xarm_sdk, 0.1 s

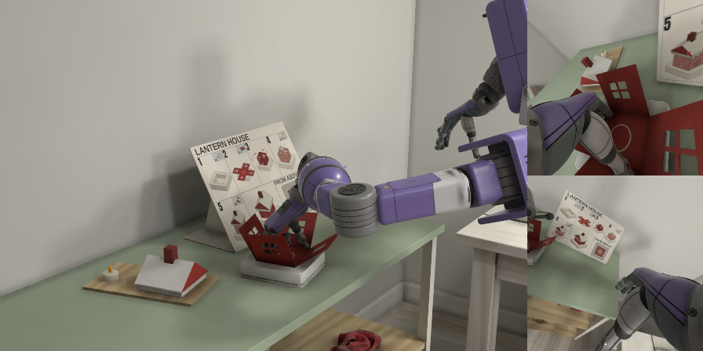R 355 -20 273, 0 0 -100, 100 0 0, 96, tips 15 -12 123, 21 106 124, 4 106 125, -13 107 122. L 519 414 50, -4 -14 -99, -29 -95 15, 71, tips 15 13 123, 15 -102 125, 6 -44 74, -10 -40 66. Base. Camera -776 1447 725, 77 -58 -28, -60 -80 -1
right.set_servo_cartesian([354.7, -20.0, 272.9, -179.9, 0.0, 90.0])
right.set_gripper_position(850)
right.move_thumb(14.9, -12.0, 123.1)
right.move_index(21.1, 105.6, 124.2)
right.move_middle(3.9, 106.3, 125.3)
right.move_ring(-12.6, 106.7, 121.6)
left.set_servo_cartesian([518.8, 414.2, 49.5, 171.6, -0.2, -17.1])
left.set_gripper_position(631)
left.move_thumb(15.3, 13.3, 122.6)
left.move_index(15.4, -102.3, 124.8)
left.move_middle(6.1, -43.6, 74.1)
left.move_ring(-10.0, -39.8, 65.6)
base.move(0.0, 0.0, 0.0)

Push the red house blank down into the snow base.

right.set_servo_cartesian([354.6, -19.9, 273.1, -180.0, -0.1, 90.0])
left.set_servo_cartesian([518.2, 413.6, 54.5, 177.0, -0.1, -17.1])
left.set_gripper_position(622)
left.move_thumb(14.6, 10.4, 123.3)
left.move_index(16.1, -106.5, 123.7)
left.move_middle(6.1, -43.6, 74.2)
left.move_ring(-10.0, -39.8, 65.7)
base.move(0.0, -0.1, 0.0)
